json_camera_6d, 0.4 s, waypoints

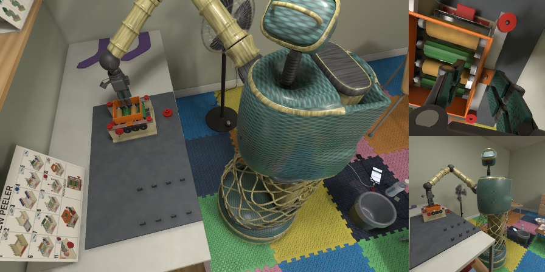R -405 -193 1229, 5 60 80, -23 -77 59, 51. Base. Camera 1012, -4 -59 -81
{"arm": {"position": [-0.405, -0.193, 1.229], "rotation": [-0.971, 0.217, -0.101, -0.234, -0.770, 0.594], "gripper": 0.051}, "base": [0.000, 0.000, 0.000]}

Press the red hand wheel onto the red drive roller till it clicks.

{"arm": {"position": [-0.405, -0.195, 1.226], "rotation": [-0.971, 0.217, -0.102, -0.234, -0.769, 0.595], "gripper": 0.066}, "base": [0.000, 0.000, 0.000]}
